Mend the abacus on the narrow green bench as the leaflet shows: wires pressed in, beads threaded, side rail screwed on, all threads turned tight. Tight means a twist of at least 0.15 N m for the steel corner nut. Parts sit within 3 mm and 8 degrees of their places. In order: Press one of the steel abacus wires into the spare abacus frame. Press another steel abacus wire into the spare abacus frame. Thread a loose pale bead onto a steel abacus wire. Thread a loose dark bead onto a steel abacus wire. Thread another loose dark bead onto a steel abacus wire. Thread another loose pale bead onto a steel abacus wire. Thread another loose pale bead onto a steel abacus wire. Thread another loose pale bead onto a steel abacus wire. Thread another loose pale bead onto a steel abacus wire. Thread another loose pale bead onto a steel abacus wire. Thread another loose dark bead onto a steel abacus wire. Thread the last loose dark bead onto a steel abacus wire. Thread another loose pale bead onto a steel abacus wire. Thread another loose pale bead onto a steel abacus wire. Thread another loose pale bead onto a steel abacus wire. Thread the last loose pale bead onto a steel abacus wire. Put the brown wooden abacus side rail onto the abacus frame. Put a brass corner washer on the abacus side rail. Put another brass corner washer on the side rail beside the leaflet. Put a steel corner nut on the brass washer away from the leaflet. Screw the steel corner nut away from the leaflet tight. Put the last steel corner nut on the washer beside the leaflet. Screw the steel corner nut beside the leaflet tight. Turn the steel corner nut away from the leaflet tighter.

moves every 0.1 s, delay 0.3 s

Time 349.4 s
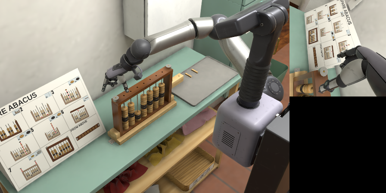C542 R476707495500600500400500508058t513492604i514587605m505537567r492534555e569657521

R500500499500498500500t500508500i499490499
R500500499500495500500t500511496i499488496
R500501499500491500500t500512491i500488490
R500501499500488500500t500511487i500489487
R500502499500484500500t501510490i501490491e499517512
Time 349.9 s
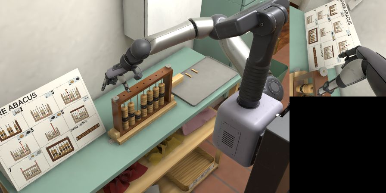C542 R476707495500600500400500507051t513495604i512581605m505537562r492534555e569657521

R500502500500481500500t501510495i501493497
R500503500500479500500t500505499m500500499
R500503499499478500500t499500499i500497500m500499500
R500504499500478500500t500503499i500498499
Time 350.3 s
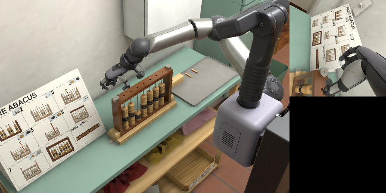C542 R476708495500600500400500491030t513510592i513567592m505537562r492534555e569662525

R500504499500477500500t500509497i501490496m500500499r500500499
R500503499500477500500t500502499i500499499m500501500r499500500
R500503499500477500500t500502499i500496499m500501500
R500503499500478500500t500498500i499504501m500500501r500500501
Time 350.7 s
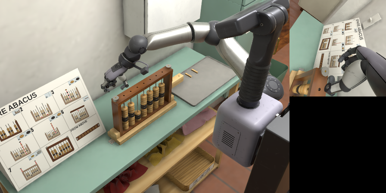C542 R476709495500600500407500464023t513514591i513563592m505536562r492534555e567669528

R500504499500478500500e488519498
R500503499500477500500e486517495
R500503499500477500500
R500503499500477500500
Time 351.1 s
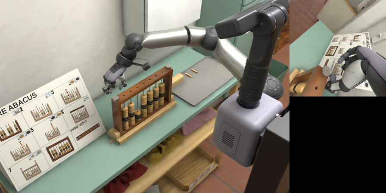C542 R476710495500600500420500440019t513517590i514560591m505537562r491534555e564675528

R500503499500477500500
R500503499500478500500
R500503498500478500500
R500503498500481500500
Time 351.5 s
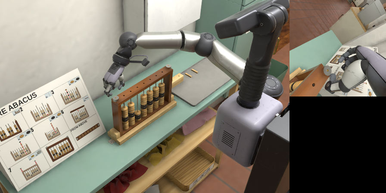C542 R476712495500600500440500420021t513516590i514562591m505537563r492534556e559680525

R500503499501484500500
R500501499501488500500
R501500499501491500500
R501500499500494500500
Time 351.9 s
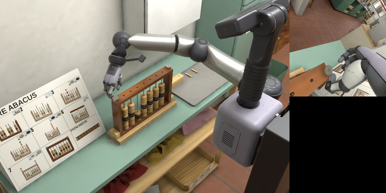C542 R475713495500600499463499407021t513516590i514562591m505537563r492534556e553682519

hold
hold
hold
R500503499
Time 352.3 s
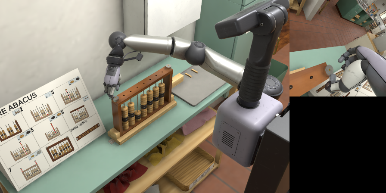C542 R475714495500600500473500404021t513516590i514562591m505537563r492534556e551682517

R500507499
R500513499
R500516499
R500515499e500511503
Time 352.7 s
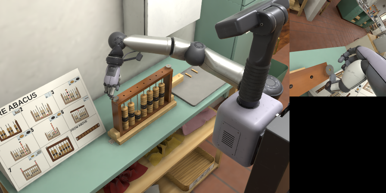C542 R475715495500600500474500404021t513516590i514562591m505537563r492534556e551683517

R500512500
hold
R501503499
hold
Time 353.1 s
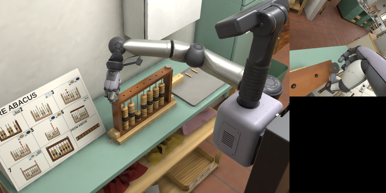C542 R475720495500600500474500404021t513516590i514562591m505537563r492534556e551686518

Rt501504500i501496500
hold
Ri501495500
Rt500503500i500495500
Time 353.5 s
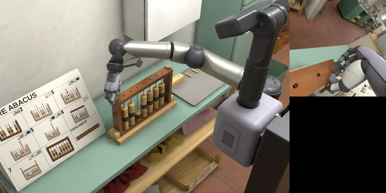C542 R475721495500600500474500404018t513518590i514561591m505537563r492534556e552687518

hold
Ri500496500
Ri500497499
Rt501510497i502489495m500500498r500500498
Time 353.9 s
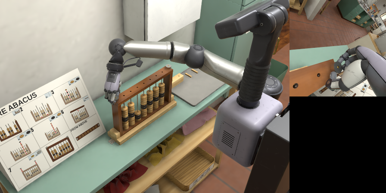C542 R475721495500600500474500404013t514521590i514556592m505537562r492534556e552687518

Rt502518492i503483490m500500497
Rt503520491i504481489r500500497
R501499499500502500500t503521490i503480488m500500497
R501498499500509500500t503521490m500500497r500500498
R500499499500517500500r500500498
R500498499500523500500t505521490m500500497r500500498
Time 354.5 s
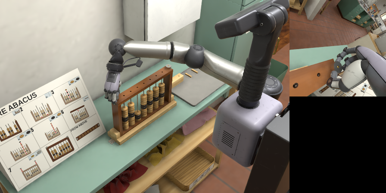C542 R475721495500600500473500404009t513523590i518553591m505537560r492534553e552687518

R500498499500524500500
R500499499500517500500t505521489m500500498r500500498
Rm500500498r500500498
hold
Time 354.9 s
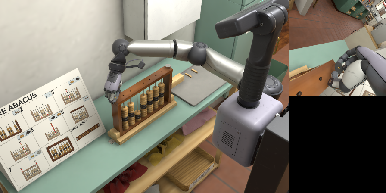C542 R475721495500600500454500411008t512524590i515553591m505537556r492534551e557685524

hold
R500499499500513501500t506521489m500501498r500501499
R500499499500526501500e516491513
R501499499500536500500
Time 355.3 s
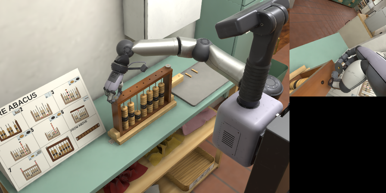C542 R475721495501600500445500416008t512524590i515553591m505537554r492534549e558684526

R501499499500538500500
R501499500500538500500r500501499
R501499500500536501500e511471498
R501499500500525501500
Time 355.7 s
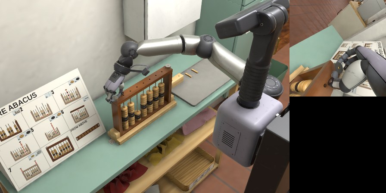C542 R476721495500600500423500437009t512524590i515553591m505538552r492535548e564679529

R501499501500513500500t503518490i504482489r500501499
Rt502512494i502488494
Rt499494504i499503505m500499510r500498508
Rt499498504i499500505
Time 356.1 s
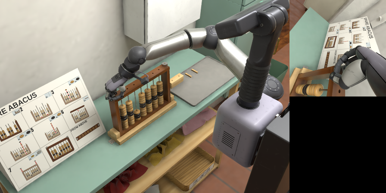C542 R476721495500600500405500470000t515534586i517544586m505538552r492536547e567671529

Rt499500503i499499503
Rt500498501i500502501m500500503
Rt500489500i498515500r500500501
Rt499482501i497525499
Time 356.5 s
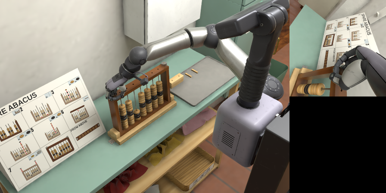C542 R476721495500600500404500472000t514532590i516544591m505536561r492534554e567671529

Rt499485501i497527498
Rt499490501i498514499
Rt500496499i500501500
Rt499497499i500495501
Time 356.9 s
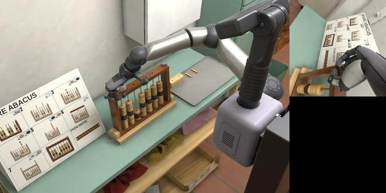C542 R476721495500600500404500471015t514520591i514561591m505536562r492534555e567671529

R500496499
R500490499t499499499
R500480499
R501472499t500501500
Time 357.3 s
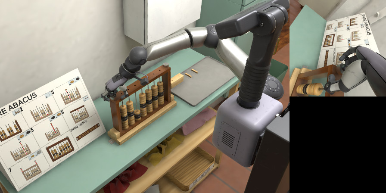C542 R476721495500600500404500471025t514514591i513566591m505536562r492534555e567671529

R501471499t501501500
R500476499
R500485499
R500493499
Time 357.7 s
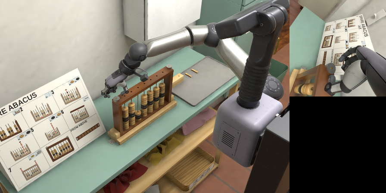C542 R476714495500600500404500471025t513513590i513565591m505536562r492534555e568668527

Rt499500500
hold
hold
hold
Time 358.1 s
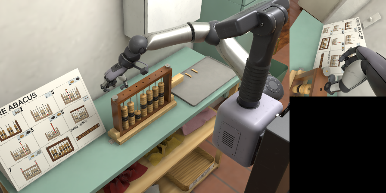C542 R476709495500600500404500471024t514514590i513565591m505536562r492534555e568666527

hold
hold
hold
hold
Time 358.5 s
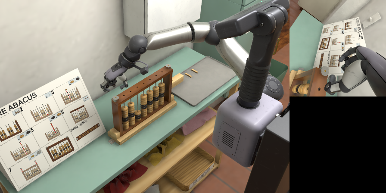C542 R476709495500600500404500471024t513514590i513565591m505536562r492534555e568666527

hold
hold
hold
R500500499500498500500t500502500i500497500
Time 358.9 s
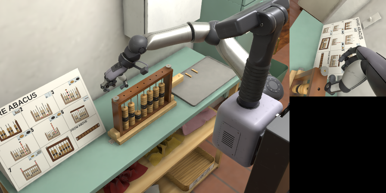C542 R476709495500600500404500471024t513514590i513565591m505536562r492534555e568666527

R500500499500496500500t501504499i501495499
R500502499500491500500t500502500i500497500
R500503499500487500500t501506499i501494498m500500499r500500499
R500505499500482500500t500500501i500501501m500501500r500500501e494518504
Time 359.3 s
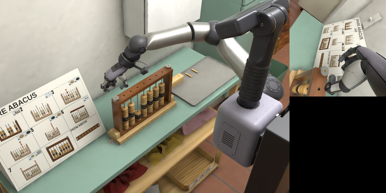C542 R476709495500600500405500468020t513516590i514562591m505536562r492534555e568667527

R500506499500479500500t500503500i500496500m500500499r500500499e491521503
R500506499500477500500t500497501i499503502m500500501r500500501e489522501
R499506498500477500500e489519498
R500505498500479500500e490517497
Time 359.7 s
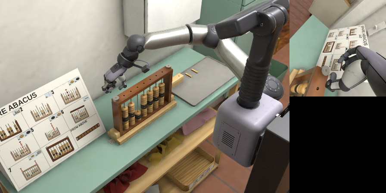C542 R476711495500600500414500448016t513519590i514559591m505537562r492534555e566672528

R500504498500482500500t500499500i500501500
R500503499500487500500
R500502499500492500500
R500501499500496500500
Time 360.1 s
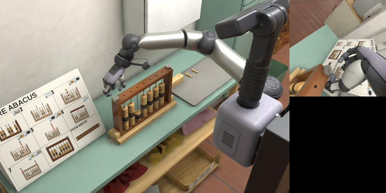C542 R475713495500600500428500430020t514516591i514562592m505536563r492534556e562678527

hold
hold
hold
R501503499
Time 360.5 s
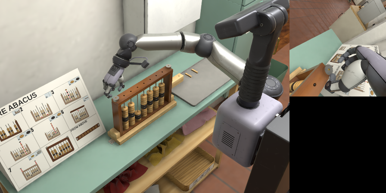C542 R475714495500600500434500425020t514516591i514562592m505536563r492534556e561680527

R501507499
R501513499
R501516499
R501515499
R500512499
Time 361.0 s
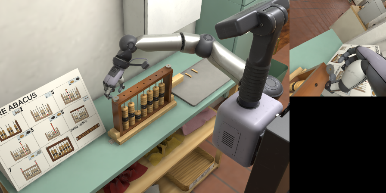C542 R476716495500600500434500425020t514516591i514562592m505536563r492534556e561681527

R500507499
hold
hold
Rt501504500i501495500
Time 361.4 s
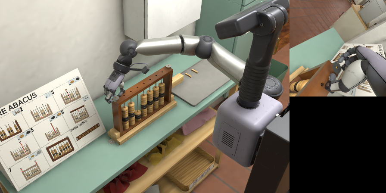C542 R476721495500600500434500425020t514516591i514562592m505536563r492534556e561683528

Rt501505500
Ri501495500
Rt500503500i500495500
Ri500495500
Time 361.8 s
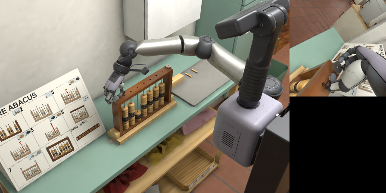C542 R475721495500600500434500425016t514519591i514559592m505536563r492534556e561683528

Rt500502500i500495500
Rt500502499i501496498r500500499
Rt501510495i502489493m500500498r500500498
R501500500t502518491i504482488m500500497r500500497
Rt502520490i504481487
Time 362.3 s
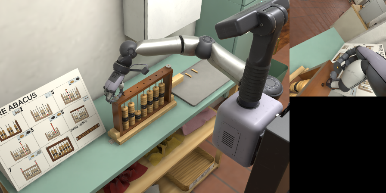C542 R475721495500600500434500425010t514522590i515554592m505536562r492534555e561683528

R501499500500501500500t503521489i505479486m500500497r500500498
R501499500500509500500t502521489m500500497r500500498
R501499499500517500500r500500498
R501500500500523501500m500500497r500500498e512487507
R501500500500523501500
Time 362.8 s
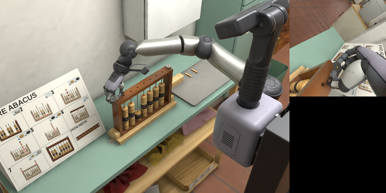C542 R475721495500600500432500427010t514523591i515554592m505537558r492534552e562682528

R501500500500517500500t506521488i505478486m500500497r500500498
hold
hold
Rm500501498r500501498
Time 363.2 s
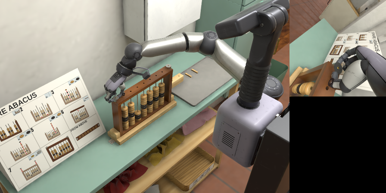C542 R476721495500600500416500446009t511523591i515554592m505537555r492534550e565678530

hold
R500500500500503500500
R500500500501514500500
R501500501501526500500t507521488r500501499e507479497
R501500501500535500500
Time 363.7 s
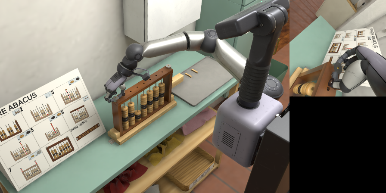C542 R476721495500600500414500449010t511523591i515554592m505538553r492535548e566677530

R501500501500538500500
R501500501500539500500
R501500501500537500500e497469477
R501500501500526500500
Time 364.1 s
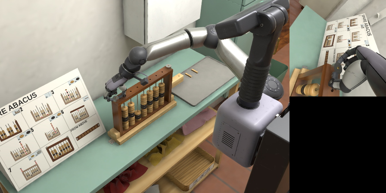C542 R476721495500600500402500482010t510524591i515555592m505538552r492536547e567668527

R501500502501514500500t511521487
hold
hold
hold
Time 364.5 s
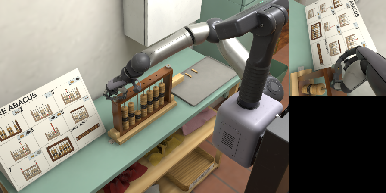C542 R476721495500600500401500514010t507524591i515555593m505538552r492536547e567660521

Rt510517491i503482490
Rt504506498i501493497
Rt500499500i500501500
Rt500498500i501502500
R501500500t499496501i500504500
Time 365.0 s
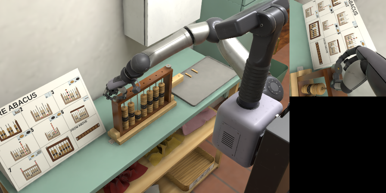C542 R476721495500600500401500515010t507524591i515555593m505538552r492536547e566660521

Rt499495500i500504500
Rt502494500i498507499m500499504r500499504
Rt504496499i498505499m500500505
Rt505498499m500501506r500499504
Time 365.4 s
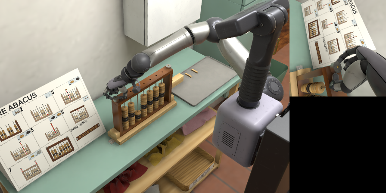C542 R476721495500600500401500516015t507520591i515558593m505538552r492536547e567660521

Rt504500499i499500499m500500505r500499505
Rt503500500i500499500m500500504
R500495499m500499503r500500504
R501489499m500499502
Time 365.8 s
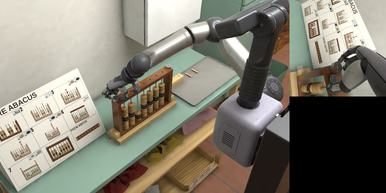C542 R476721495500600500401500516021t512516590i513563592m505538559r492534552e566659521

R502481500
R504477502m500500501
R508480506500497500500
R513486512500493500500
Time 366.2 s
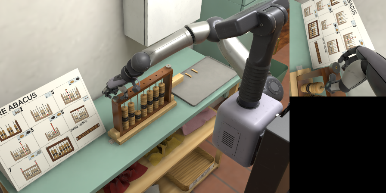C542 R476718495500600500401500516020t513516591i514562592m505536562r492534555e567658521

R520493519500488500500e524509525
R526497525500484500500
R531500530500481500500
R533500533500480500500
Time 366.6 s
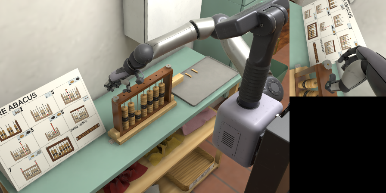C542 R480712499500600501400500509020t513516591i514562592m505537562r492534555e573658525

R535501533500479500500
R535500533500479499500e537527526
R535500533500478499500
R535501534500478499500
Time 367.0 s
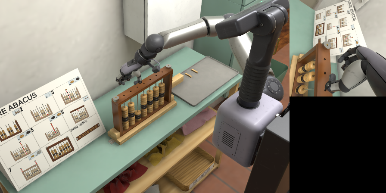C542 R492712511499600500401499485020t513516591i514562592m505537562r492534555e586664536

R535501534500478500500
R535501534500478500500
R535500533500478500500
R535500533500478499500
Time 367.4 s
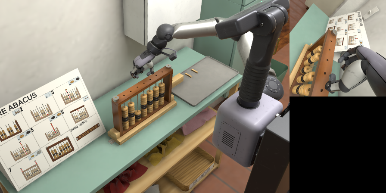C542 R505713523500600500409500459020t513516591i514562592m505537562r492534555e598674543

R534500533500479499500e515516505
R533500532500479499500
R529500529500481500500
R525500524501484500500
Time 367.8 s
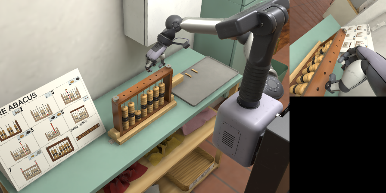C542 R517713535500600500423500437020t513516591i514562592m505537562r492534555e606679545

R518500517501489500500
R512500510501493499500
R506500504500496499500
R502499501
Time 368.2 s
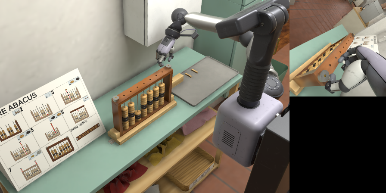C542 R527713545499600500437500422020t513516591i514562592m505537562r492534555e609682546

hold
R499499499
hold
hold
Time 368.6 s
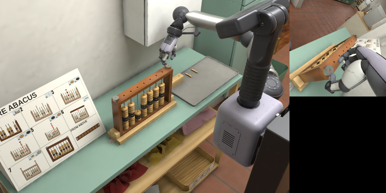C542 R529713546500600500440500420020t513516591i514562592m505537562r492534555e609682546

hold
hold
hold
R499499498
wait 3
R500503499
R500508500
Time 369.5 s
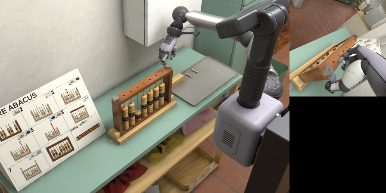C542 R528713546500600500440500420020t513516591i514562592m505537562r492534555e609682546

R500514500
R501517500
R501516499
R500512499
R500507499
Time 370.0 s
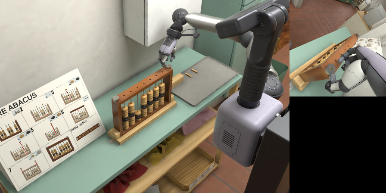C542 R528718546500600500440500420020t513516591i514562592m505537562r492534555e610684546

hold
hold
Rt501504500i501495500
Rt501505500
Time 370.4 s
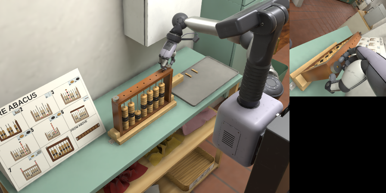C542 R528721546500600500440500420020t513516591i514562592m505537562r492534555e610685546

Ri501495500
Rt500503500i500495500
Ri500495500
Rt500502500i500500499
